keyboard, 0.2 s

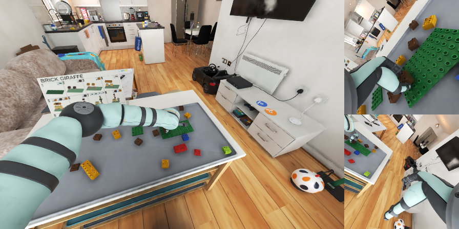R 436 169 121, 0 100 0, 0 0 100, 81, tips 13 -10 103, 18 89 104, 3 90 105. L -37 521 433, -7 100 -3, 28 -1 -96, 25, tips 12 -21 104, 13 -59 105, 2 -59 105. Base. Head 0 31. Camera 552, 0 68 73, 100 0 0

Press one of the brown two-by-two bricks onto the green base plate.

L> f6 x15
